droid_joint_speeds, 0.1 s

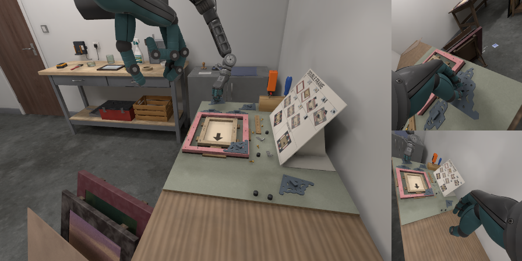R joints 94 105 -98 122 113 -58 -46, 381 -401 1299, 0 0 -100, 57 82 0, 34, tips 15 22 124, 24 71 125, 6 71 125, -10 40 66. L joints -15 74 -45 94 118 -40 -122, 180 395 918, -1 1 -100, 13 99 1, 7, tips 15 -34 124, 25 -56 126, 6 -57 125, -10 -42 56. Torso joints 650. Base. Camera 598 -671 1392, -41 75 -52, 89 45 -5

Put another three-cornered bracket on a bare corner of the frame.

[0.00, 0.00, 0.00, 0.00, 0.00, 0.00, -0.01, 0.65, 0.000, 0.000, 0.000, 0.000, 0.000, 0.000, 0.000, 0.000, 0.000, 0.000, 0.000, 0.000, 0.05, -0.01, 0.03, 0.14, 0.06, 0.37, 0.62, 1.00, 0.000, 0.000, 0.000, 0.000, 0.000, 0.000, 0.000, 0.000, 0.000, 0.000, 0.000, 0.000, 0.001, 0.000, 0.000, 0.00]
